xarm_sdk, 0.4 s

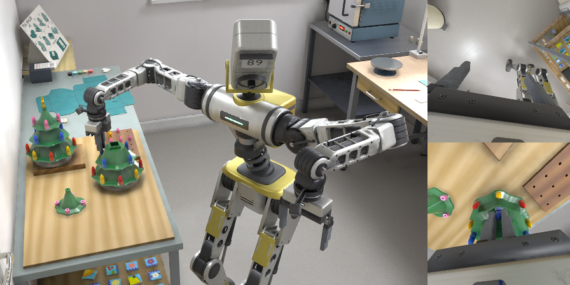R 293 -500 946, 0 0 -100, -90 -43 0, 12. L 359 435 1105, 0 0 -100, 0 -100 0, 110. Base. Camera 1221 917 1942, -64 -58 -51, -67 74 0
right.set_servo_cartesian([292.6, -500.3, 945.7, 180.0, -0.1, -64.6])
right.set_gripper_position(93)
left.set_servo_cartesian([358.9, 434.9, 1105.4, 180.0, 0.0, 0.0])
left.set_gripper_position(850)
base.move(0.0, 0.0, 0.0)

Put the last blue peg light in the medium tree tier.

right.set_servo_cartesian([292.6, -500.3, 941.7, 179.9, -0.1, -64.6])
right.set_gripper_position(209)
